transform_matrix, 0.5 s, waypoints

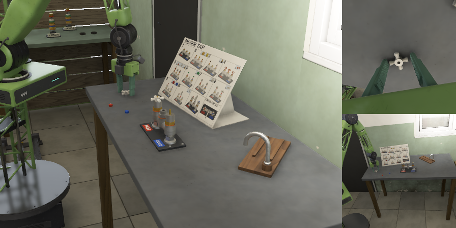R 593 90 4, 0 0 -100, 98 -21 0, 55. Base. Camera 1435 -1300 616, -38 83 -40, 91 42 0
matrix: 0.211 0.977 0.002 0.593 0.977 -0.211 -0.002 0.090 -0.002 0.003 -1.000 0.004; gripper: 0.055
base: 0.000 0.000 0.000

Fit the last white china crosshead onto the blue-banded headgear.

matrix: 0.211 0.977 0.002 0.592 0.977 -0.211 -0.002 0.090 -0.002 0.003 -1.000 0.004; gripper: 0.034
